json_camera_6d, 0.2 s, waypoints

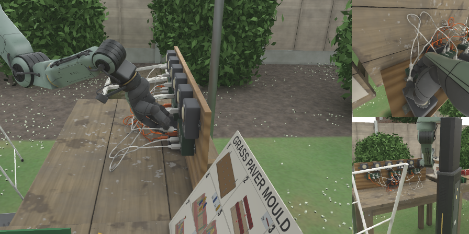R -19 36 933, 79 61 -8, -14 31 94, 2, tips 23 41 129, 24 69 132, 8 55 75, -14 53 66. Base. Camera 613, 3 -92 -38
{"arm": {"position": [-0.019, 0.036, 0.933], "rotation": [-0.594, 0.731, -0.335, -0.145, 0.313, 0.939], "gripper": 0.002, "thumb": [0.023, 0.041, 0.129], "index": [0.024, 0.069, 0.132], "middle": [0.008, 0.055, 0.075], "ring": [-0.014, 0.053, 0.066]}, "base": [0.000, 0.000, 0.000]}

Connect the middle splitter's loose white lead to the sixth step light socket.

{"arm": {"position": [-0.014, 0.036, 0.932], "rotation": [-0.578, 0.744, -0.334, -0.138, 0.314, 0.939], "gripper": 0.000, "thumb": [0.025, 0.054, 0.123], "index": [0.027, 0.056, 0.125], "middle": [0.008, 0.055, 0.075], "ring": [-0.014, 0.053, 0.067]}, "base": [0.000, 0.000, 0.000]}
